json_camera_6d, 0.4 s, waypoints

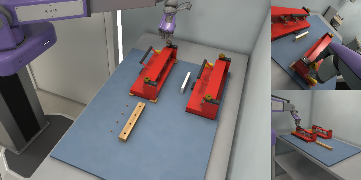R 167 -239 1246, 0 71 70, -23 68 -69, 5, tips 16 29 121, 15 65 123, 7 32 70, -8 29 64, -17 31 57. Base. Camera 820, 0 -72 -69
{"arm": {"position": [0.167, -0.239, 1.246], "rotation": [0.973, 0.159, -0.170, -0.233, 0.681, -0.694], "gripper": 0.005, "thumb": [0.016, 0.029, 0.121], "index": [0.015, 0.065, 0.123], "middle": [0.007, 0.032, 0.070], "ring": [-0.008, 0.029, 0.064], "little": [-0.017, 0.031, 0.057]}, "base": [0.000, 0.000, 0.000]}

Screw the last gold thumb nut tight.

{"arm": {"position": [0.168, -0.240, 1.247], "rotation": [0.899, 0.308, -0.310, -0.438, 0.627, -0.644], "gripper": 0.000, "thumb": [0.017, 0.041, 0.118], "index": [0.017, 0.051, 0.119], "middle": [0.007, 0.033, 0.075], "ring": [-0.008, 0.030, 0.066], "little": [-0.016, 0.031, 0.060]}, "base": [0.000, 0.000, 0.000]}
